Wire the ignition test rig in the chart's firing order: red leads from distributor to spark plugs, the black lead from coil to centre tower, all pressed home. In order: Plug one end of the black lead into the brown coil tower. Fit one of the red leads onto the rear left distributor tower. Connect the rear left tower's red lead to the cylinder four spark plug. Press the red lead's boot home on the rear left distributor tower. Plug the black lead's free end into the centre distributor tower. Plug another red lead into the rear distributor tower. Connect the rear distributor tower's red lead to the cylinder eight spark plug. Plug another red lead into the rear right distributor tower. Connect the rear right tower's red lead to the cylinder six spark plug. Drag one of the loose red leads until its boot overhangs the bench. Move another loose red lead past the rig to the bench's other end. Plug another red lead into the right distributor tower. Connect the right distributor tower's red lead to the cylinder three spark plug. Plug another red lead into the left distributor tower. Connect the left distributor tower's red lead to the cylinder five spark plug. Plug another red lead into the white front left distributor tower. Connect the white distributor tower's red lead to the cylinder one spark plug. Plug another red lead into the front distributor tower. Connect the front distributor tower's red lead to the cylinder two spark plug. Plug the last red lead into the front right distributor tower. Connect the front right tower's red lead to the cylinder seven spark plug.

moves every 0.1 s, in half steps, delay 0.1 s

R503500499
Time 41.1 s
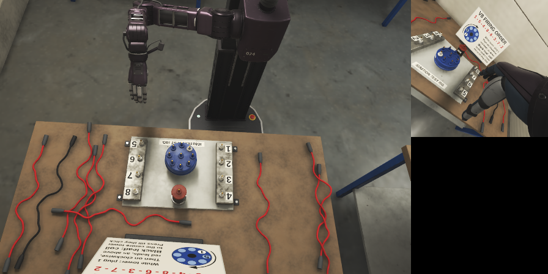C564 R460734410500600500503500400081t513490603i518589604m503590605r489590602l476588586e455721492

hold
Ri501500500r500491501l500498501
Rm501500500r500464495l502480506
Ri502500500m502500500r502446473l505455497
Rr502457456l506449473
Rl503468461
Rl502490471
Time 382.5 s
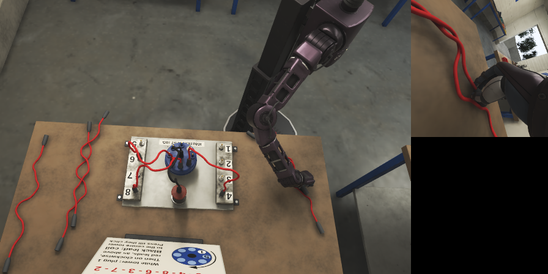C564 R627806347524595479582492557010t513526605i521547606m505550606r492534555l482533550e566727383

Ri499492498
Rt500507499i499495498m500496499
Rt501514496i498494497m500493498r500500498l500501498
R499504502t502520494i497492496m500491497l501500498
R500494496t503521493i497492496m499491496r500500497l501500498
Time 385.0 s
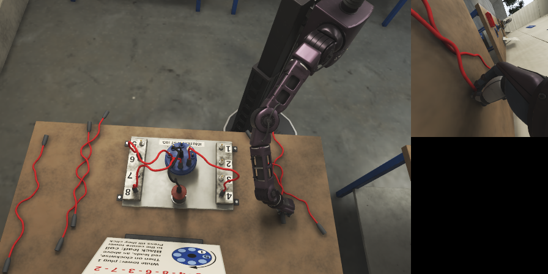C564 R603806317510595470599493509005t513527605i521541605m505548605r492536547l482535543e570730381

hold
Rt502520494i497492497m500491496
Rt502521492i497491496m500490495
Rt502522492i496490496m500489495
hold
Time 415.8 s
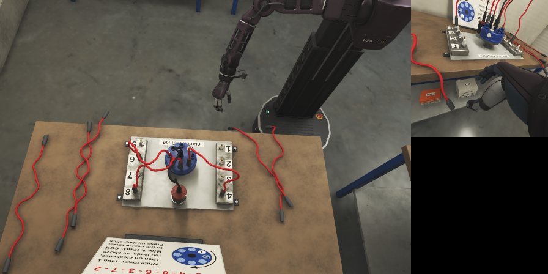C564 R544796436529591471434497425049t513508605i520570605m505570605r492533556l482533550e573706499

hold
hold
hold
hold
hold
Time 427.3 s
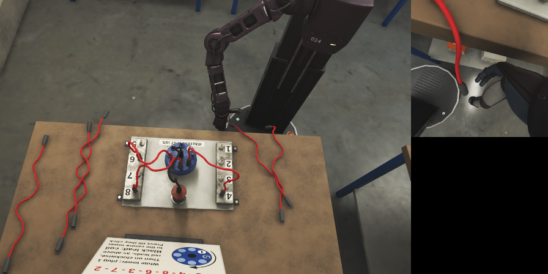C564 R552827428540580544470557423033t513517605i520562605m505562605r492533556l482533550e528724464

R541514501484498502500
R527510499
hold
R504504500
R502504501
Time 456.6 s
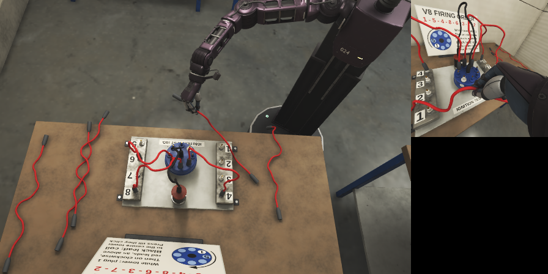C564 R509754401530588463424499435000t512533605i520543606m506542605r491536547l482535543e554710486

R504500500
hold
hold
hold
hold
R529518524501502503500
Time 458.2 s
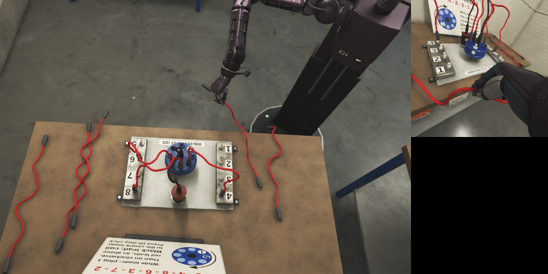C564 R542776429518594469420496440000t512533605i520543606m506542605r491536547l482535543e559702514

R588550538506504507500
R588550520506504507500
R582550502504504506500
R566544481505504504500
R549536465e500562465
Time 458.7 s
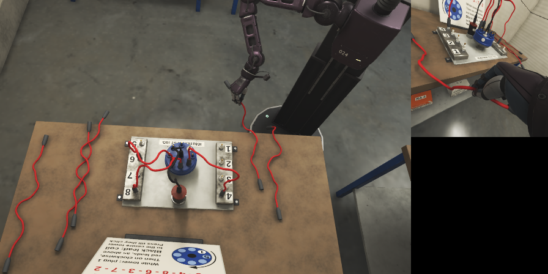C564 R561788435512595472418493443000t512533605i520543606m506542605r491536547l482535543e560708513

R533528451504502502500e499558458
R521522444503500503500
R516522441
R512522440
R510524439
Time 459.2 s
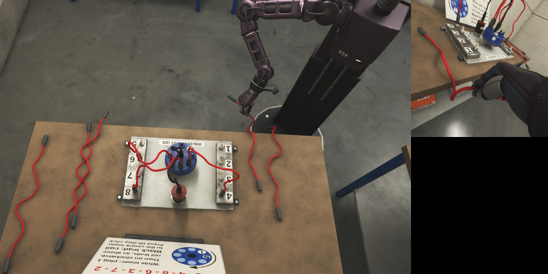C564 R569796423509596475418493443000t512533605i520543606m506542605r491536547l482535543e561725501

R511528446
R510536469
R509542495
R507534510
R505518509
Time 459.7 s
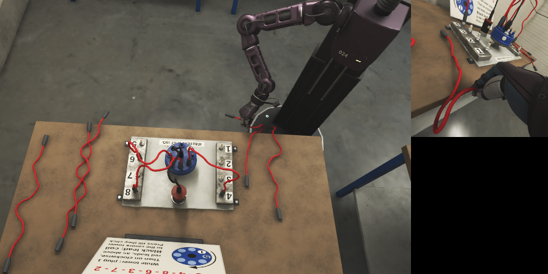C564 R571803415509596475418493443000t512533605i520542606m506542605r491536547l482535543e563732495

R501508503
hold
R501502498
hold
hold
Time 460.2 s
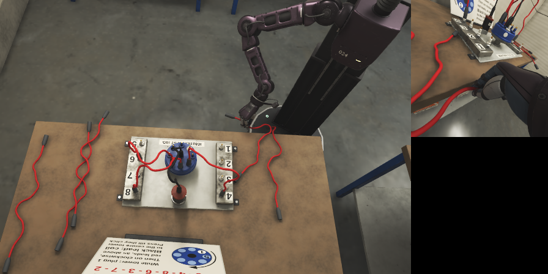C564 R571806416509596475418493443000t512533605i520543606m506541605r491536547l482535543e564734496

hold
hold
hold
hold
hold
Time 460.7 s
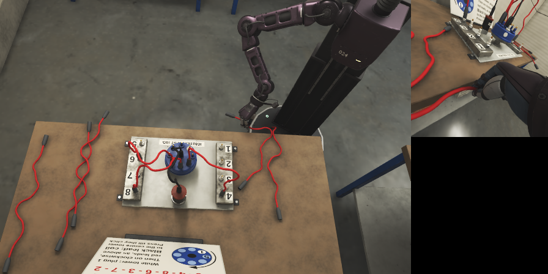C564 R571806416509596475418493443000t512533605i520543606m506541605r491536547l482535543e564734496

R501470498498500499500
R502438496497498497500
R504412495495494496500e477444518
R505400494494492495500e476438520
R504394491492492494500e478436521
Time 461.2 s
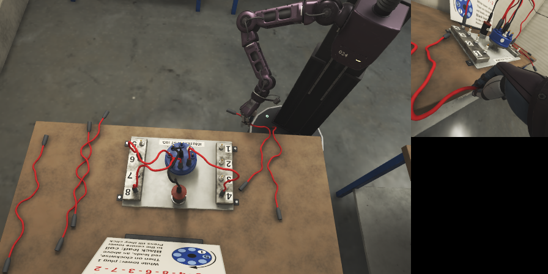C564 R571796415512596473419493442000t512533605i520543606m506541605r491536547l482535543e561728498

R504392486493490492500
R503394479491490491500
R501396474491490491500
R500396467491490491500
R500398461491490491500
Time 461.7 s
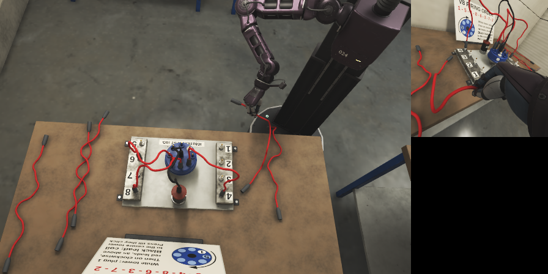C564 R572770411520592467423494437000t512533605i520543606m506541605r491536547l482535543e557714502

R502402457491490491500
R501404454490490493500
R499404449490490493500
R500408447491490491500
R500408443491490491500e490484460
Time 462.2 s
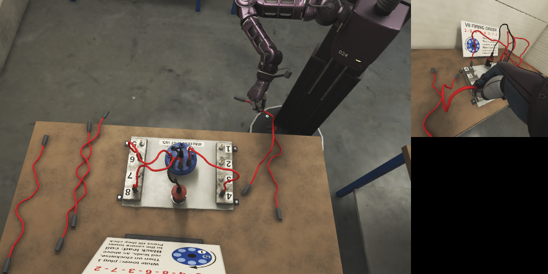C564 R572743399530588462429494430000t512533605i520543606m506541605r491536547l482535543e554708496

R500410441491490491500
R500414436492490494500
R500416432492492494500
R501422426494494495500
R501424421
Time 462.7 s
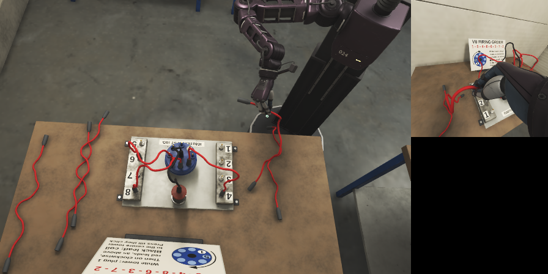C564 R572723385538583459434493425000t512533605i520543606m506541605r491536547l482535543e553705484

R502430418498498499500
R502432418
R501440426
R503446435e516470430
R503464460e511474457
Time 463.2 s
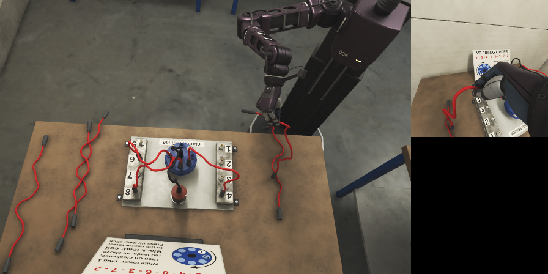C564 R571706365540582459435493424000t512533605i520543606m506541605r491536547l482535543e555701462

R502480481
R500494496
R501498498
hold
hold
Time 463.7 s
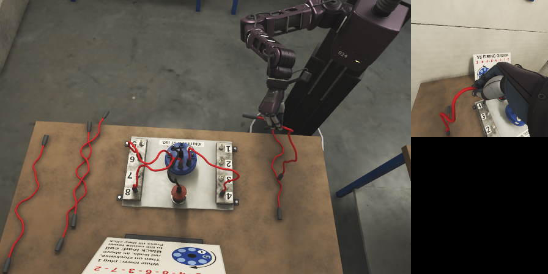C564 R571701359540582458435493424000t512533605i520543606m506541605r491536547l482535543e557698455

hold
hold
hold
hold
hold
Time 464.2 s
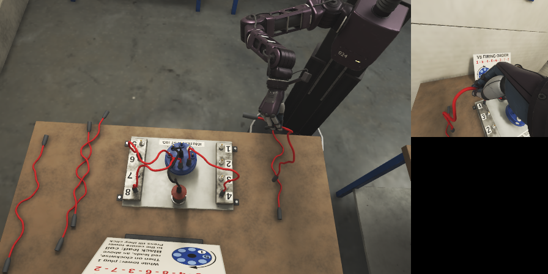C564 R571701359540582458435493424000t512533605i520543606m506541605r491536547l482535543e557698456

R505498502
hold
hold
hold
hold
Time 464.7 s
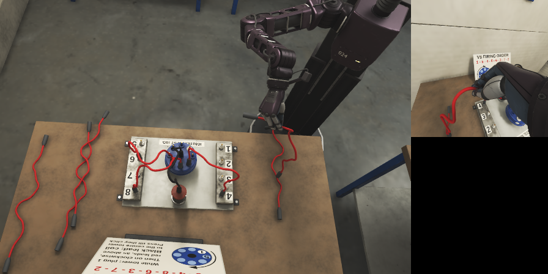C564 R571701360540582458435493424000t512533605i520543606m506541605r491536547l482535543e557698456

hold
hold
hold
hold
hold
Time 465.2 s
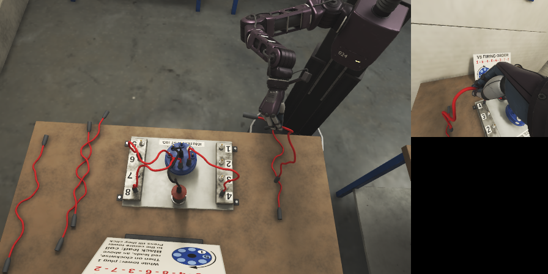C564 R571701360540582458435493424000t512533605i520543606m506541605r491536547l482535543e557698456

hold
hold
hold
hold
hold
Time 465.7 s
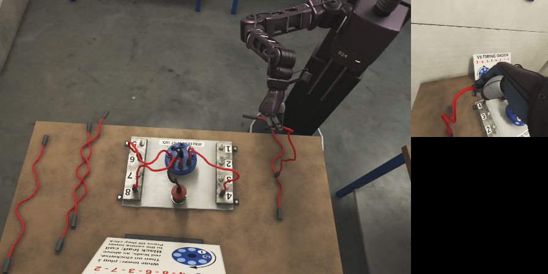C564 R571701360540582458435493424000t512533605i520543606m506541605r491536547l482535543e557698456

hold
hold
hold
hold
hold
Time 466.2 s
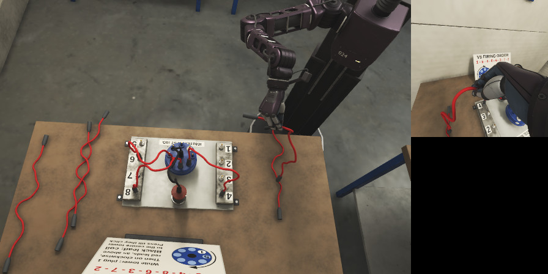C564 R571701360540582458435493424000t512533605i520543606m506541605r491536547l482535543e557698456

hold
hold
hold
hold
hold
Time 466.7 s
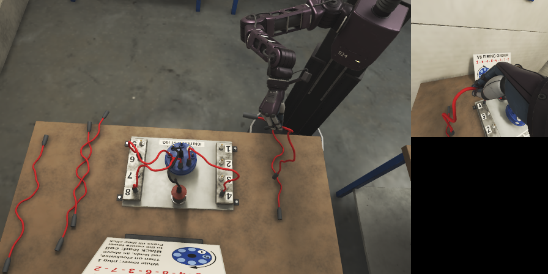C564 R571701360540582458435493424000t512533605i520543606m506541605r491536547l482535543e557698456

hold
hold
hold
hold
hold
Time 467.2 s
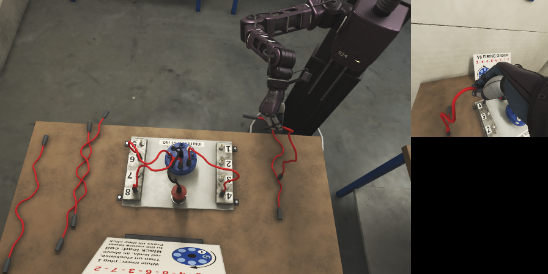C564 R571701360540582458435493424000t512533605i520543606m506541605r491536547l482535543e557698456

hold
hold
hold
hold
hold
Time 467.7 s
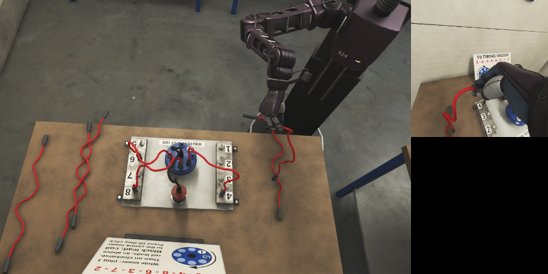C564 R571701360540582458435493424000t512533605i520543606m506541605r491536547l482535543e557698456

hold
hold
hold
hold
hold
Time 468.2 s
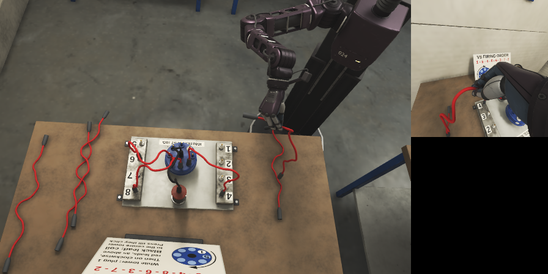C564 R571701360540582458435493424000t512533605i520543606m506541605r491536547l482535543e557698456

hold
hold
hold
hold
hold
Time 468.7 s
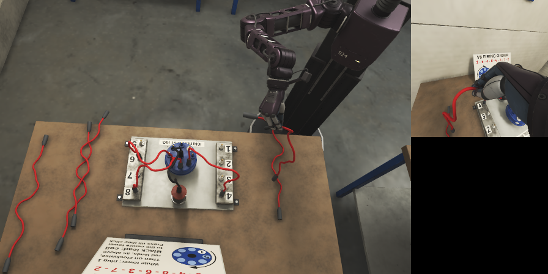C564 R571701360540582458435493424000t512533605i520543606m506541605r491536547l482535543e557698456

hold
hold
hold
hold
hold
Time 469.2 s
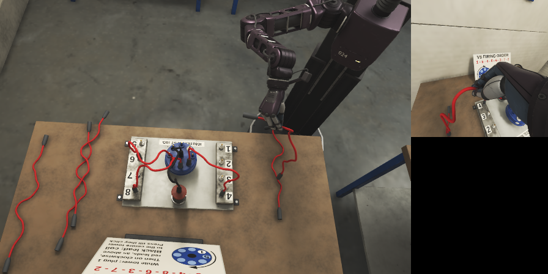C564 R571701360540582458435493424000t512533605i520543606m506541605r491536547l482535543e557698456

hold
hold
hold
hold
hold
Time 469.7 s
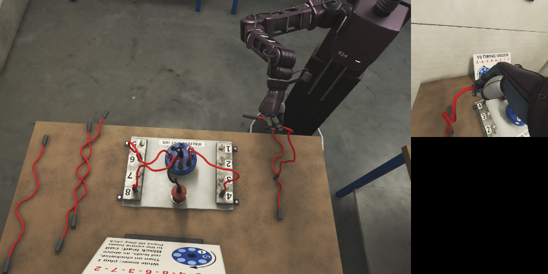C564 R571701360540582458435493424000t512533605i520543606m506541605r491536547l482535543e557698456

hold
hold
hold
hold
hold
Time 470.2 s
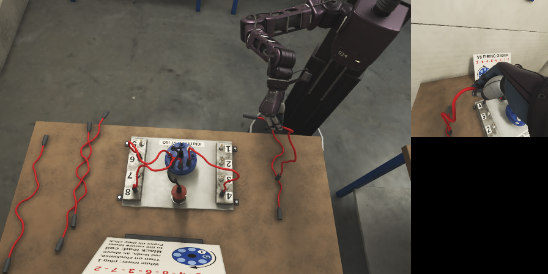C564 R571701360540582458435493424000t512533605i520543606m506541605r491536547l482535543e557698456

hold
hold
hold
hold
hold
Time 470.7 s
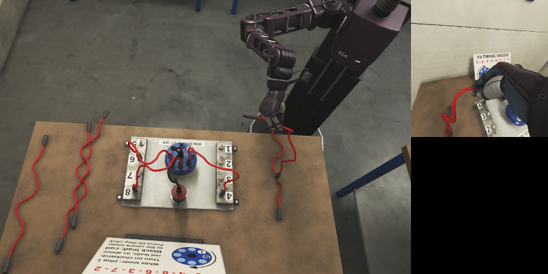C564 R571701360540582458435493424000t512533605i520543606m506541605r491536547l482535543e557698456

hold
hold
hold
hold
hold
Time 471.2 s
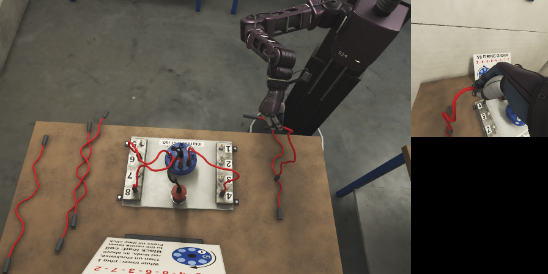C564 R571701360540582458435493424000t512533605i520543606m506541605r491536547l482535543e557698456

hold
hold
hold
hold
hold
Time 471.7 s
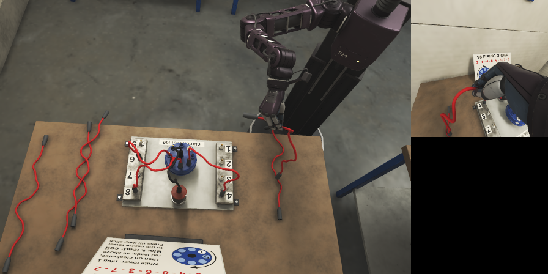C564 R571701360540582458435493424000t512533605i520543606m506541605r491536547l482535543e557698456

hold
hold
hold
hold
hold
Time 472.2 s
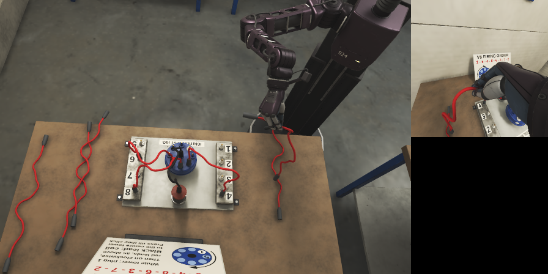C564 R571701360540582458435493424000t512533605i520543606m506541605r491536547l482535543e557698456

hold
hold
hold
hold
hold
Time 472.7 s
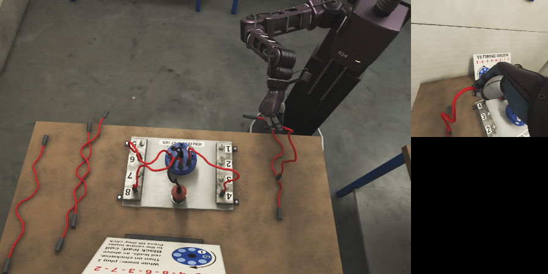C564 R571701360540582458435493424000t512533605i520543606m506541605r491536547l482535543e557698456

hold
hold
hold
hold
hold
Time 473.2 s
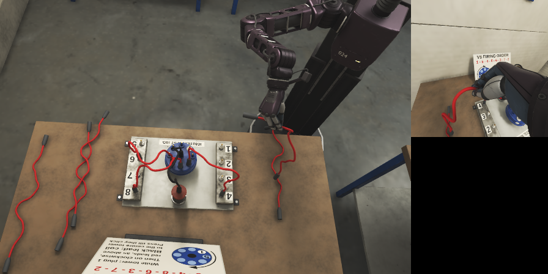C564 R571701360540582458435493424000t512533605i520543606m506541605r491536547l482535543e557698456

R492498479497512497500
R479496455494524493500
R474496440491532491500
R475496438488536492500
R477498439486538492500
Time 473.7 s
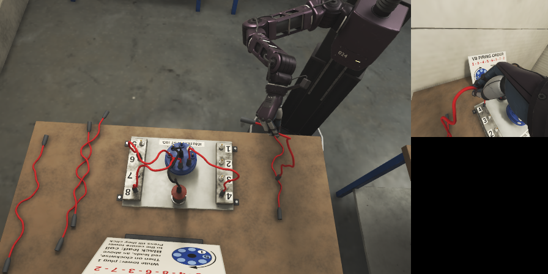C564 R567701351536578449424493436000t512533605i520543606m506541605r491536547l482535543e560698448

R478500437486538492500
R481506434487532494500
R484514433491524496500
R488530444494514499500
R497540463
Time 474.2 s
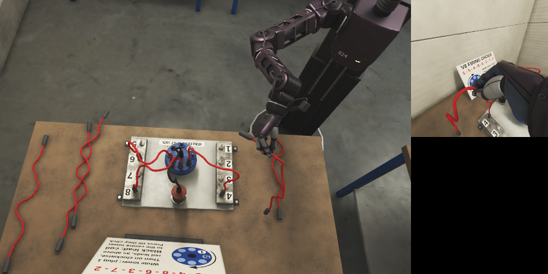C564 R561702336526571435410494457000t512533605i520543606m506541605r491536547l482535543e566699437

R519542493
R542536523498500499500e487526523
R558532551e476526539
R562532567
R550538580
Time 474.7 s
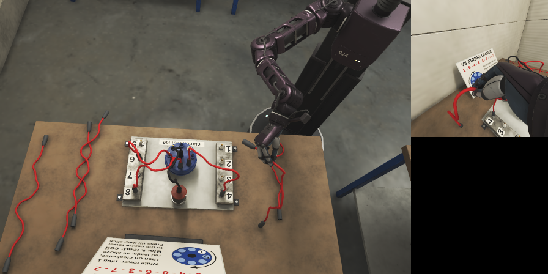C564 R568712337524570433409493459000t512533605i520543606m506541605r491536547l482535543e565706441

R535540588
R522546591
R517550589
R511556586502502501500e477522580
R508560585504504502500
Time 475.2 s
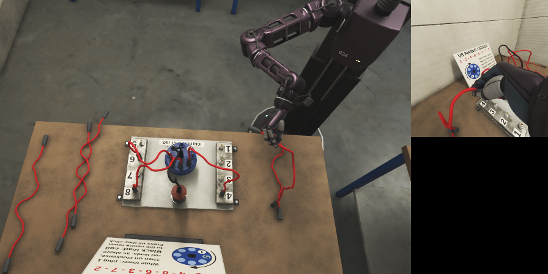C564 R574724358524570433409493460000t512533605i520543606m506541605r491536547l482535543e558715459

R504564579506506501500
R503570576506508501500
R500574572506510501500
R499574570506512501500
R499576565506512501500
